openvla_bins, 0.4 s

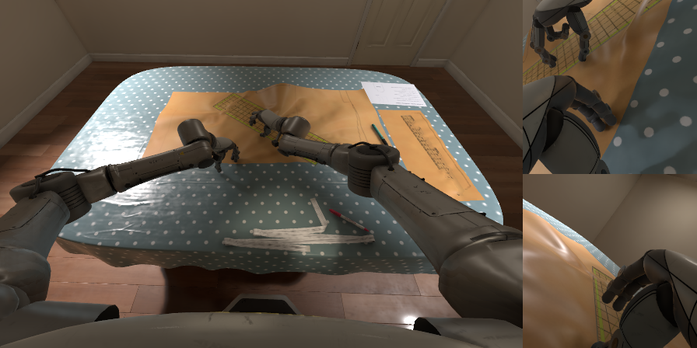R -17 -201 934, -36 20 91, -58 -81 -5, 47, tips 13 20 135, 25 83 135, 6 83 135, -10 43 71. L -135 -40 831, -5 65 76, -59 59 -54, 64, tips 12 -11 134, 26 -90 135, 7 -92 135, -11 -44 72. Camera 664, 0 -59 -80

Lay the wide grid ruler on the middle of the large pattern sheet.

126 131 126 128 128 128 122 128 127 127 128 128 128 128 128 128 128 128 128 128 128 128 128 128 128 159 128 128 128 128 127 128 128 128 128 128 128 128
